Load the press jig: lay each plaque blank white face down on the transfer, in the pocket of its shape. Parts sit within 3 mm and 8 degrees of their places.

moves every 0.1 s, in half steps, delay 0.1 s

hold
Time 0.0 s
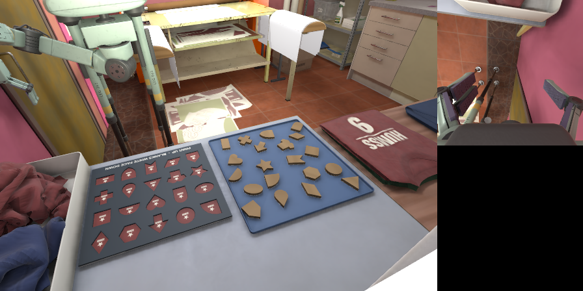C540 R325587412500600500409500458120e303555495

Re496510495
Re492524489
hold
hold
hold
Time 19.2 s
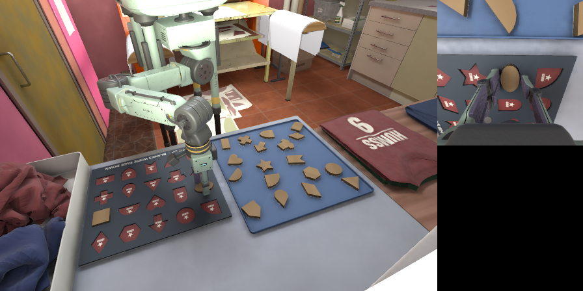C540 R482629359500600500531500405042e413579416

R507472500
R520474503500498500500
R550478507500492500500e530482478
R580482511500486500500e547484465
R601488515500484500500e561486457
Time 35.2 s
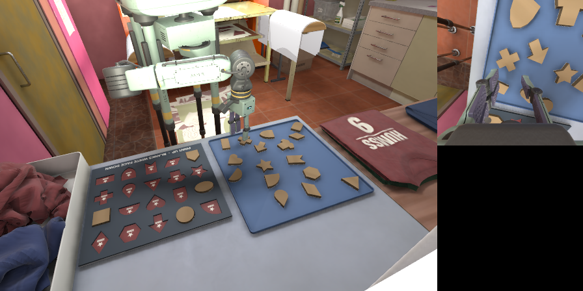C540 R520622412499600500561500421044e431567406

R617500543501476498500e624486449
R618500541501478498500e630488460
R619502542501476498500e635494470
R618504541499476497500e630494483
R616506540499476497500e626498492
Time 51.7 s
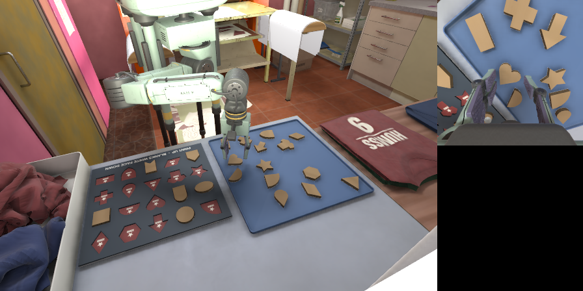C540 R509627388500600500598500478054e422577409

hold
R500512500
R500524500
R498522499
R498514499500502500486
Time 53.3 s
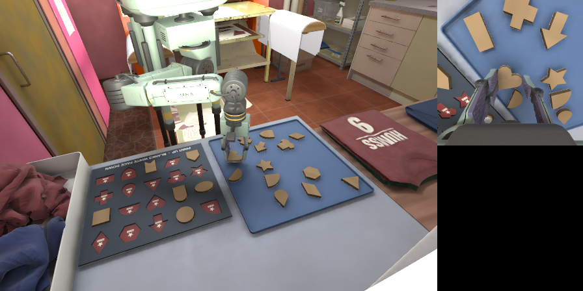C540 R508626387501600500597499474047e420576411

R437480457500554500500
R416486442500572500500e457488540
R407492437502582501500e458484542
R403496436502584501500e462488540
R402500434499586502500e470490533
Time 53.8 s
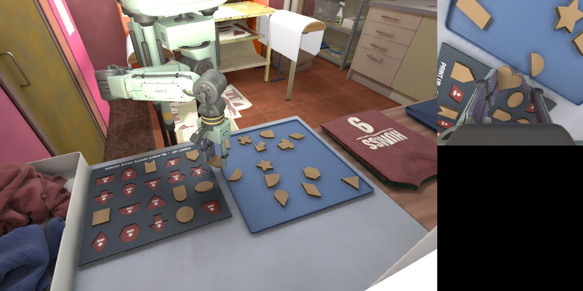C540 R488622373501600501564500423047e410572421

R404500435499586502500e476492528
R402500434499586502500e481492524
R404502435499584502500e488494516
R406508436499584502500e494494510
R414512441499576502500e498500503
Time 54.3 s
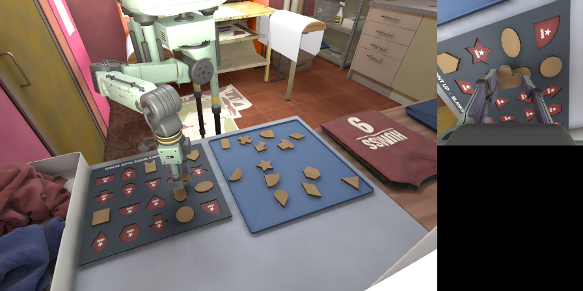C540 R460622355501600501486501401047e405571426

R430518450499564502500e500504500
R453522466499542502500
R475522483499520502500
R494514494497508501500
R501506498
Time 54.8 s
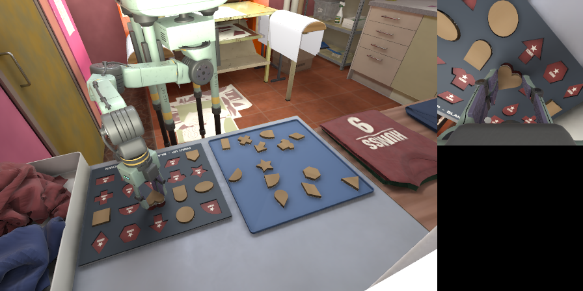C540 R446627346500600500446500416047e405573426

hold
hold
R502508501
R501514503502498501500
R499516502
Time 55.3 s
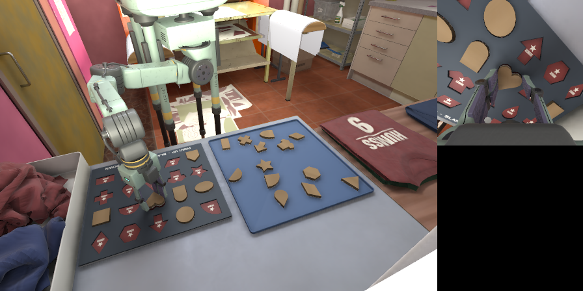C540 R447629346500600500446500416047e405574426

R500512500
R500506500
hold
hold
R500502500500500500510
R500502500500500500506
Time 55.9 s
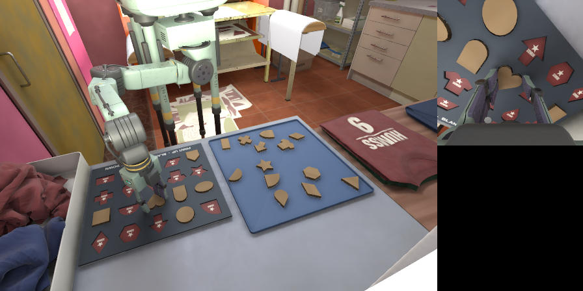C540 R447630346500600500447500415047e405575426

hold
hold
R500492500
R500480500
R503472502500500500485
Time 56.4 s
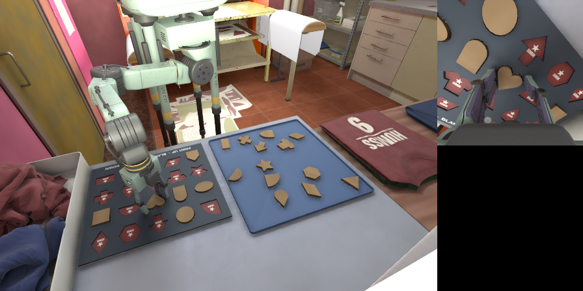C540 R447630346500600500447500415053e405574426

R510472506
R532476517e503480502
R561480535500502500500e503478502
R585484549500504500500e504482500
R604488561e510484495
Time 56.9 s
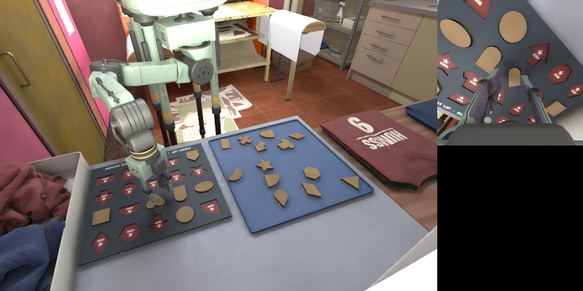C540 R456623351500600500446499416040e406569426

R612494566501504498500e517484487
R612496566e524484480
R613498569501504498500e531486472
R614500567501504498500e539484467
R616500568501504498500e549482462
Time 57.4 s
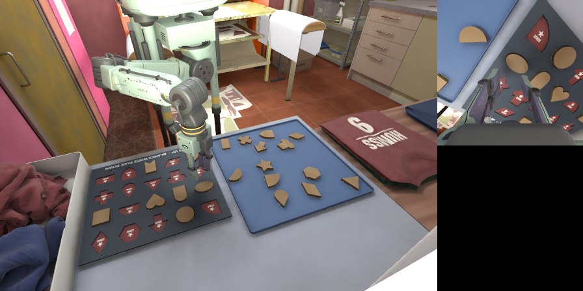C540 R487621369500600499443499418040e413564420

R614500567500504500500e555482459
R616500568501504498500e565484455
R616500568501504498500e575482454
R612500566501504498500e581506448
R611500568501504498500e589518446
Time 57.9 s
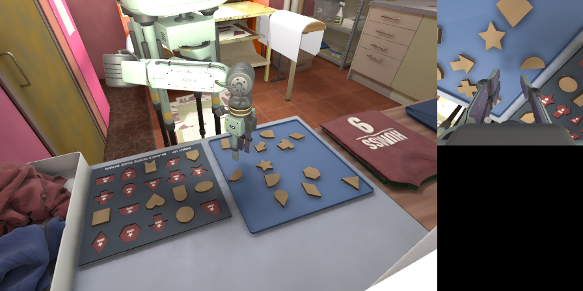C540 R518621388500600499440499420040e433560407

R614500567501504498500e598506454
R614500567e608490465
R614502567501504498500e614486474
R614504567501504498500e616506475
R607508563500504500500e615528476
